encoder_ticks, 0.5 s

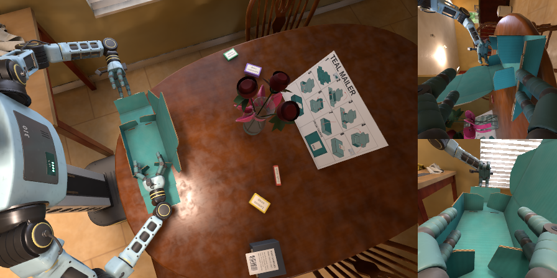R joints 9 48 -48 95 140 -53 -28, 343 -52 845, 0 99 -11, 100 1 7, 82, tips 19 -49 131, 19 49 131, -19 49 131, -19 -49 131. L joints -10 51 -8 73 137 -97 -117, 323 294 858, -1 -100 -7, -1 7 -100, 80, tips 18 46 131, 19 -50 131, -19 -50 131, -19 51 131. Torso joints 713. Base. Camera 511 -299 1825, 10 25 -96, 94 -34 1
2146,2591,1496,3128,3645,1448,1727,82,19,-49,131,19,49,131,-19,49,131,-19,-49,131,1936,2627,1959,2878,3605,946,721,80,18,46,131,19,-50,131,-19,-50,131,-19,51,131,713,0,0,2048

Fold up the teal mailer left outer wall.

2142,2580,1499,3110,3649,1439,1712,83,19,-49,131,19,50,131,-19,48,131,-19,-48,131,1967,2640,1961,2793,3587,892,691,88,18,53,131,19,-51,131,-19,-51,131,-19,51,131,712,0,0,2048
